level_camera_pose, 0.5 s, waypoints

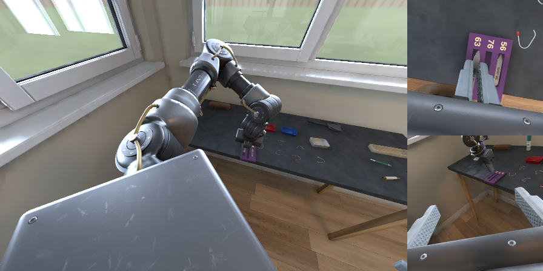R 411 340 37, -54 22 81, 83 4 55, 110. L 212 517 454, 13 93 35, 94 0 -33, 8. Camera 1328, 0 70 71, 100 0 0
R603585259446522581583504555110 L553629364513593535594500467008

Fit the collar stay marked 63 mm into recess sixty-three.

L553630363510593535596500472000
